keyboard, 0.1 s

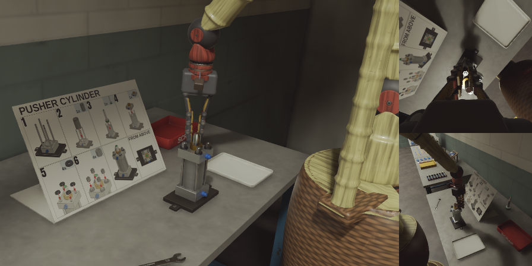R 27 460 1147, 0 100 0, 100 0 2, 14. Base. Camera 641, 3 37 93, 100 -9 0

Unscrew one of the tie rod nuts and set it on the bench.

> a1 q5 z15
